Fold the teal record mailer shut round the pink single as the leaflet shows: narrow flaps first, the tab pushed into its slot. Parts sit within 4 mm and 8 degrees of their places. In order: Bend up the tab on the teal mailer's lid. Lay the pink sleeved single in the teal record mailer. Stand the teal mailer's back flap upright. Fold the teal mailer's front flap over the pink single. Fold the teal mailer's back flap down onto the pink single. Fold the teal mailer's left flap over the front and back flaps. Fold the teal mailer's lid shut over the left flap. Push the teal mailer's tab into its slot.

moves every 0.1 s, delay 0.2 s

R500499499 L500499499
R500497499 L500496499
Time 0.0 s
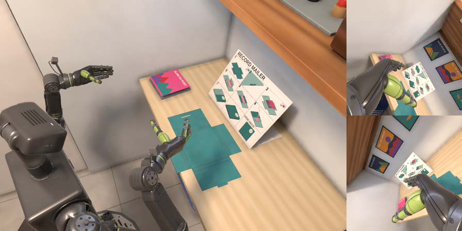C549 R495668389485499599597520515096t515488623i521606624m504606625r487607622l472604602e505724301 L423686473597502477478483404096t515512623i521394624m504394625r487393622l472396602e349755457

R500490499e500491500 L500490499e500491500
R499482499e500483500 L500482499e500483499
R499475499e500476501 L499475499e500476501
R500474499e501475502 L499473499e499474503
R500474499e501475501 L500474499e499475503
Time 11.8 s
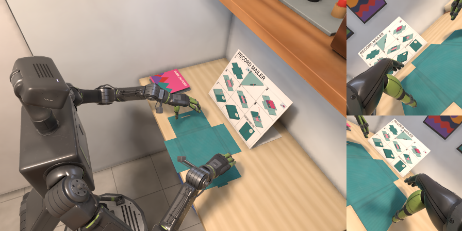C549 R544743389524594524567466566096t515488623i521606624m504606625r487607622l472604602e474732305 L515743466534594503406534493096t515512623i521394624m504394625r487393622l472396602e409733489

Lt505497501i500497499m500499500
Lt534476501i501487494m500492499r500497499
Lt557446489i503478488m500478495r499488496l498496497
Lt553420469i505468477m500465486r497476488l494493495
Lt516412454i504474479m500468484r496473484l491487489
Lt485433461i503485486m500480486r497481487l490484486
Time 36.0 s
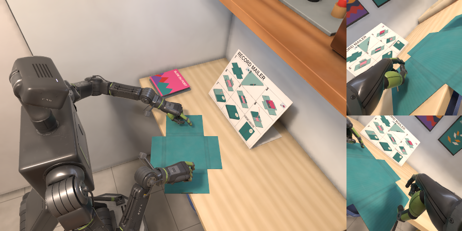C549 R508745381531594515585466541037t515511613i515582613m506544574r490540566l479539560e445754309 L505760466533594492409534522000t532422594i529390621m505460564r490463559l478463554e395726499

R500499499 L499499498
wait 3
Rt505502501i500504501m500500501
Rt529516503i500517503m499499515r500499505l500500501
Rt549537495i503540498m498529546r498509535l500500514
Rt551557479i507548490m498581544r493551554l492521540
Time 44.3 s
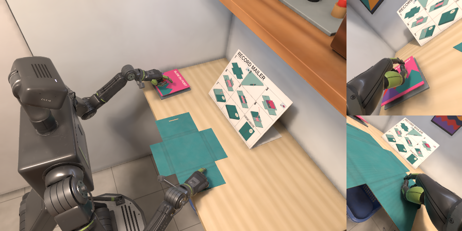C549 R525768385526593527565463566000t533578594i528610621m505540564r490538559l478537555e454742294 L480749527531594515416535458000t533422594i528390621m505460564r490463559l478463554e384747479

L497499510501498500500
hold
Ri499494502
hold
hold
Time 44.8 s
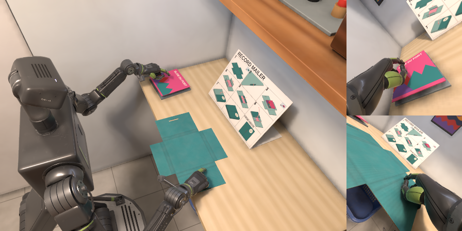C549 R525768385526593527565463566000t533578594i528610621m505540564r490538559l478537555e454742294 L478748538530594517419534453000t533422594i528390621m505460564r490463559l478463554e385744484

L502501500
hold
hold
L501499499
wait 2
L501508501
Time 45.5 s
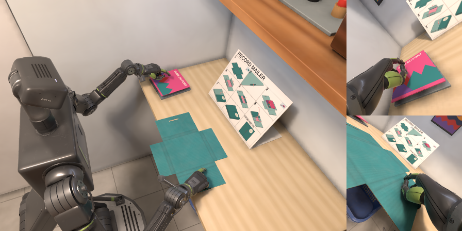C549 R525768385526593527565463566000t533578594i529610621m505540564r490538559l478537555e454742294 L478748538530594517419534453000t533422594i528390621m505460564r490463559l478463554e385744483

L501518503
L501522504500501500500
L500521504
L500516502
L501511500
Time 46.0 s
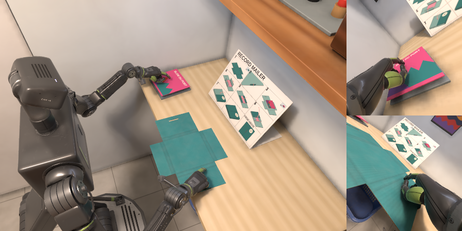C549 R525768385526593527565463566000t533578594i529610621m505540564r490538559l478537555e454742294 L478756539530594517418534453000t533422594i528390621m505460564r490463559l478463554e384745482

L501508499
L500508499
hold
hold
R501506499
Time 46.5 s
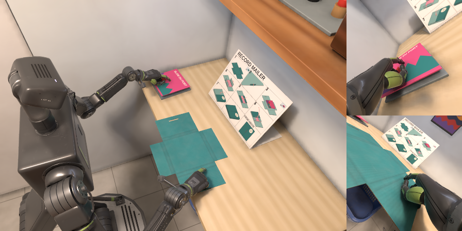C549 R525768384526593527565463566000t533578594i529610621m505540564r490538559l478537555e454742294 L478761540531593517419536454000t533422594i529388620m505460564r490463559l478463554e383747481

L501503500i500503502
Li500504502
L500504499i500505502
L498505499
L496506498
L494505497i500507503
